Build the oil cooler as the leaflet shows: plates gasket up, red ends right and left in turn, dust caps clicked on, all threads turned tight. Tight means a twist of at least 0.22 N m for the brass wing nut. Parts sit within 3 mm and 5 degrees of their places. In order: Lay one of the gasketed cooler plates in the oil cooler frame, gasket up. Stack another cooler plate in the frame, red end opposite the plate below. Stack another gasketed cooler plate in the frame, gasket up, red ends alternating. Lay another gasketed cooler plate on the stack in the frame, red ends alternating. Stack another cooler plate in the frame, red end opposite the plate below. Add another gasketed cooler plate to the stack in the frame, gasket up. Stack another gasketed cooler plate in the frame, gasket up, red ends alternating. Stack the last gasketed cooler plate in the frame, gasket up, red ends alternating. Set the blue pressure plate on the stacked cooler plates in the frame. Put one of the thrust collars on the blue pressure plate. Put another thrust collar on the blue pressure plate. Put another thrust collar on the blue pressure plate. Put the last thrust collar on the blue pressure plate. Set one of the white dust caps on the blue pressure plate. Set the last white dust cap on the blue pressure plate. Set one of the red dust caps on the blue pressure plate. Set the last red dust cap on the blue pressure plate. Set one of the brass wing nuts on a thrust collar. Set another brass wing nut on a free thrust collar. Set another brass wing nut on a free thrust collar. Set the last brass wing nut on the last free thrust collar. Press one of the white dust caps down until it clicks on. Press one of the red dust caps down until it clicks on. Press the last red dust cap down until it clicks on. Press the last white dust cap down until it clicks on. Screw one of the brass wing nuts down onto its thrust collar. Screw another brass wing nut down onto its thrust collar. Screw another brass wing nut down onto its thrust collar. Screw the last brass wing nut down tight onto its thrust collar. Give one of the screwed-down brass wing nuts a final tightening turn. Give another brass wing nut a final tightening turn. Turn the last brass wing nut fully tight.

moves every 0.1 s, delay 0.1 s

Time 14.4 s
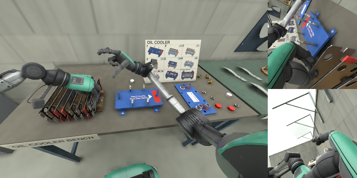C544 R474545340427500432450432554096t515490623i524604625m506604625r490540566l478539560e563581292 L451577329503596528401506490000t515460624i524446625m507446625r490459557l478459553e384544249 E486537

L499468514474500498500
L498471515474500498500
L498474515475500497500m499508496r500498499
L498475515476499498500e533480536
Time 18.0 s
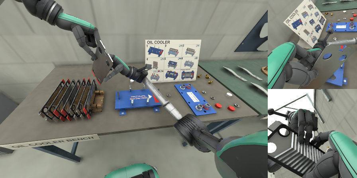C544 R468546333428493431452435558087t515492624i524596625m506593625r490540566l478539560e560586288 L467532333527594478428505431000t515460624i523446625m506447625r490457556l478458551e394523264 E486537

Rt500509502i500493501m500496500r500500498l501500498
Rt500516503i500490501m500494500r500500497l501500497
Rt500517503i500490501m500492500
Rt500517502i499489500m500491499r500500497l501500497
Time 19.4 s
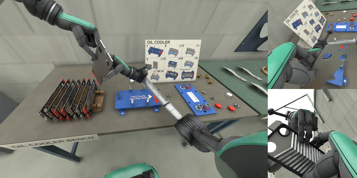C544 R468546333428493431452435558082t515496625i524593625m506592625r490541557l478541552e560586288 L467532333527594478428505431000t515461624i523446625m506446625r490457556l478458551e394523264 E486537

Lt501500500i500501500m500501500
Lt500501500i500499500m500499500
Rr499501499l500501499 Lt500501500i500498500m500498500
Lt500501499i500497499m500497499
Lt500502500i500497500m500497500
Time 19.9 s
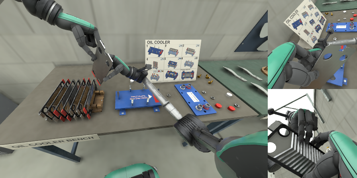C544 R468546333428493431452435558082t515495625i524592625m506592626r490542556l478542551e560586287 L467531333527594478428505431004t515463624i524444625m507444625r490457556l478458551e394523264 E486537

Lt500507500i500493500m500492500r500502503l500501503
Lt500506500r500503504
Lr500501505l501502506
Lr500501503
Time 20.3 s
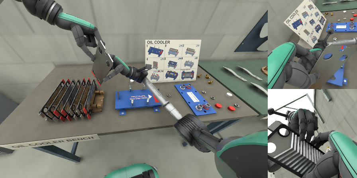C544 R468546333428493431452435558082t515495625i524592625m506592626r490542556l478542551e560586287 L467531333527594478428505431017t515469624i524438625m507437625r490459560l478460554e394523264 E486537

Lr500500502l500500503
Lr500500502l500500502
L499498501r500500502l500500502
L496494505r500500502l501501502
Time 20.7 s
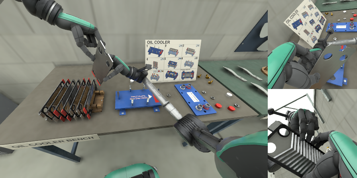C544 R468546333428493431452435558082t515495625i524592625m506592626r490542556l478542551e560586288 L467531333527594478428505431018t515469624i524437625m507436626r490459563l478460558e394523264 E486537

L492488511r500500502
L488483517r500500502
R507501501500504493500 L476482509501500500500r500500502
R518504501502511481500 L461486489501501500500
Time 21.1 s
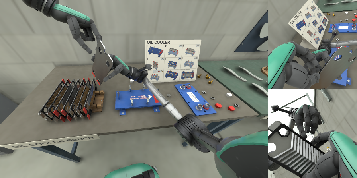C544 R468547333426495433450436559082t515495625i524592625m506592626r490542556l478542551e563586287 L461525338527594478428505431018t515469624i524437625m507436626r490460565l479461559e397521266 E486537

R527505501503517472500e572478500 L455501479503505501500m500501500
R529505499504519469500 L463524487507512503500
R529506500504519468500 L474544501510519505500t500499500i500501499e493517494
R528507502504518468500 L480558511511523506500t500494499i500504499m499504499r500500499l500500499e500520502
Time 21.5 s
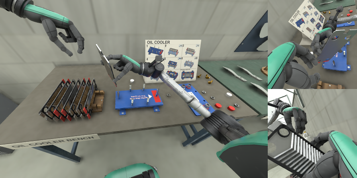C544 R479551335417533454444457570082t515495625i524592625m506592626r490542556l478542551e593572288 L445534334521596483418508444017t515469624i524437625m507437625r490460566l479461559e390526260 E486537

R527508503504518468500 L482562515512525507500t500501500i500501500m500501500r500500501l500500501e504522505
R526509502503518468500 L483564515513525507500t500496499i500502500m500503499r500500499l500499500e506523506
R526510502503519468500 L485560512512523506500t500501501i500500501m500500501r500500501l500500501e507522506
R526511502504519468500 L488554509510519505500t500497500i500501500m500502500r500500499l500500499e506519504
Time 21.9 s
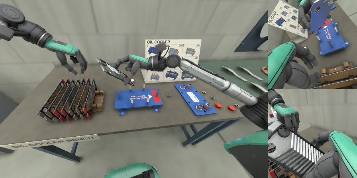C544 R491557336433570476448478583081t515495625i524592625m506592626r490542556l478542551e608548287 L437560340508600495403507477011t516466623i524440625m506440625r490460565l479461559e392535262 E486537

R525513503504519468500 L492544506507512503500t500492498i499504499m500505498r500500498l500500498e503515502
R524514504504519468500t502517502i499491500r500501500 L496531503t500501501i500499500m500499500r500500501l501500500e501511499
R523516504504519468500 L499519501i500499500r500500501e500507499
R522517503503518469500 L500507500501500500500
